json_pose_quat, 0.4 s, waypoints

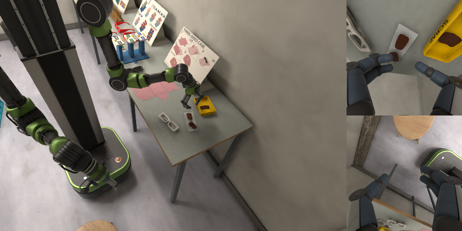R 574 -47 98, 6 9 -99, -82 -56 -10, 67, tips 0 -43 145, 12 42 146, -12 41 146. L 425 562 91, 33 -7 -94, 10 99 -4, 41, tips 0 29 129, 12 -29 131, -12 -29 131. Base. Camera 961 -68 949, -48 44 -76, 59 80 8
{"right": {"position": [0.574, -0.047, 0.098], "rotation": [0.052, -0.884, 0.465, -0.006], "gripper": 0.067, "thumb": [0.000, -0.043, 0.145], "index": [0.012, 0.042, 0.146], "middle": [-0.012, 0.041, 0.146]}, "left": {"position": [0.425, 0.562, 0.091], "rotation": [0.169, 0.044, 0.984, -0.030], "gripper": 0.041, "thumb": [0.000, 0.029, 0.129], "index": [0.012, -0.029, 0.131], "middle": [-0.012, -0.029, 0.131]}, "base": [0.000, 0.000, 0.000]}

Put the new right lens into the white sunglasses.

{"right": {"gripper": 0.068, "thumb": [0.000, -0.044, 0.145], "middle": [-0.012, 0.042, 0.146]}, "left": {"position": [0.427, 0.550, 0.067], "rotation": [0.005, 0.229, 0.973, 0.002], "middle": [-0.012, -0.028, 0.130]}}
